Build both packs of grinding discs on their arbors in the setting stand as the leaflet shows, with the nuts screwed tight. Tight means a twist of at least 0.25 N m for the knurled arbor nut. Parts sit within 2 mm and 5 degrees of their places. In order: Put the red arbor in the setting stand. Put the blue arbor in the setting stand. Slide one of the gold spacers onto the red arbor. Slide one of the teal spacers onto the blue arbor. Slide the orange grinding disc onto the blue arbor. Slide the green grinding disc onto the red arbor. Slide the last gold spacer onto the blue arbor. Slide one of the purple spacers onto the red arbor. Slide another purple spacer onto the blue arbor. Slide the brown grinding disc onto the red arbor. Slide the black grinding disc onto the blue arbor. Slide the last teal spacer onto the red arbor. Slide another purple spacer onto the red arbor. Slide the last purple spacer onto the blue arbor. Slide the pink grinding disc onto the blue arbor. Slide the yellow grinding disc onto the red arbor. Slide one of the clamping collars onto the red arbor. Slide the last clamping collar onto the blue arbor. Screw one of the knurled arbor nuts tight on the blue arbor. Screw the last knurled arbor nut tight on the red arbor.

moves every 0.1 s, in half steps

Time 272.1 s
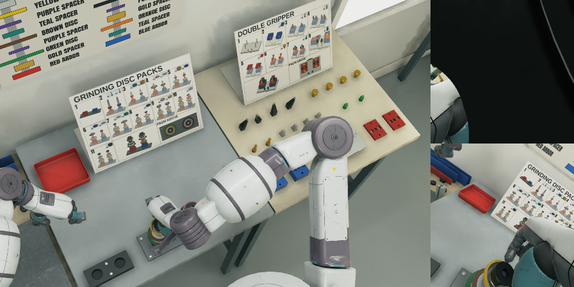C561 R499885382499600499448500585025t524527633i525590635m508554593e608811423 L428869374501600500401501489029t524476633i525408635m509446592e407840270

Rt500501500i501495500e498514506
Rt500498500i501495501
hold
Ri500495500
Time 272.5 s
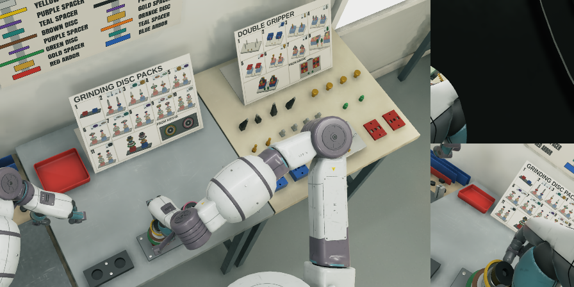C561 R499885382499600499449500586022t524527633i526584636m508554593e608813424 L428869374501600500401501489029t524476633i525408635m509446592e407840270

Rt500504499i500497498
Rt501510497i501492496m500500496
Rt501514496i502489495
R500500500500502500500i502488495m500500496
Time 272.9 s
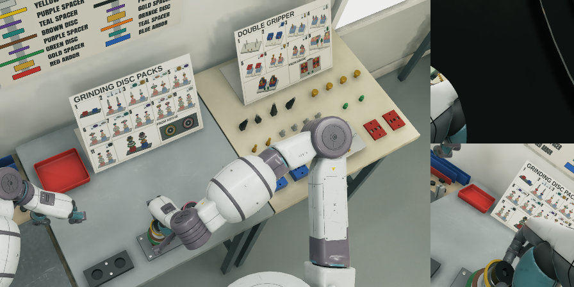C561 R499886382499600499449500586018t524530633i526582635m509555589e608813424 L428869374501600500401501489029t524476633i525408635m509446592e407840270

R500498500500518500500t501513497i502486495m500500496e477508502
R500498500500534500500m500500496
R498500499500542497500t501513496i502485494m500500496
R500500497500544497500i502486494m500500496
